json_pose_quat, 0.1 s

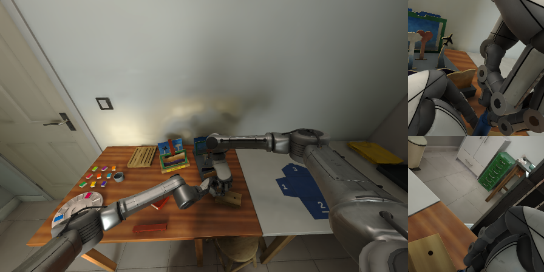R 519 -196 126, 0 1 -100, -100 -6 0, 9, tips 16 37 134, 26 61 135, 7 62 135, -11 44 69. L 522 -192 73, -20 -76 -62, -97 26 0, 3, tips 17 -37 133, 17 -65 134, 7 -48 68, -12 -47 60. Base. Camera 143 -18 726, 79 -16 -59, -19 -98 0
{"right": {"position": [0.519, -0.196, 0.126], "rotation": [0.003, -0.727, 0.686, 0.001], "gripper": 0.009, "thumb": [0.016, 0.037, 0.134], "index": [0.026, 0.061, 0.135], "middle": [0.007, 0.062, 0.135], "ring": [-0.011, 0.044, 0.069]}, "left": {"position": [0.522, -0.192, 0.073], "rotation": [0.347, 0.547, -0.713, 0.268], "gripper": 0.003, "thumb": [0.017, -0.037, 0.133], "index": [0.017, -0.065, 0.134], "middle": [0.007, -0.048, 0.068], "ring": [-0.012, -0.047, 0.060]}, "base": [0.000, 0.000, 0.000]}

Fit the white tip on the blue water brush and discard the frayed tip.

{"right": {"position": [0.521, -0.195, 0.125], "gripper": 0.013, "thumb": [0.016, 0.036, 0.134], "index": [0.026, 0.064, 0.135], "middle": [0.007, 0.065, 0.135], "ring": [-0.011, 0.043, 0.071]}, "left": {"position": [0.522, -0.191, 0.073], "rotation": [0.348, 0.548, -0.712, 0.268], "gripper": 0.000, "thumb": [0.021, -0.075, 0.114], "index": [0.024, -0.029, 0.114]}}
